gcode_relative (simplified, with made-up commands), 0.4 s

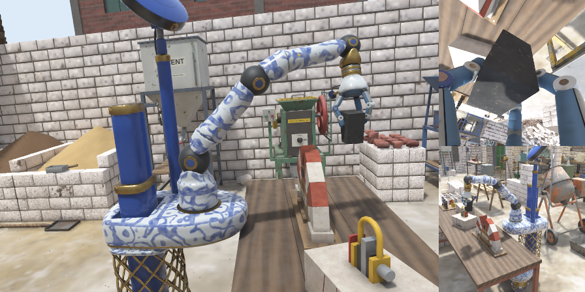R 599 -4 378, 2 -31 -95, 100 7 0, 40, tips 0 -45 147, 13 14 142, -13 15 142. Base. Camera 310 -1025 524, -15 97 -19, 99 14 -8

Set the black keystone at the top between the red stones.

G91 G1 X-62.1 Y73.4 Z0.7 A-0.4 B0.0 C-2.6 S24.9
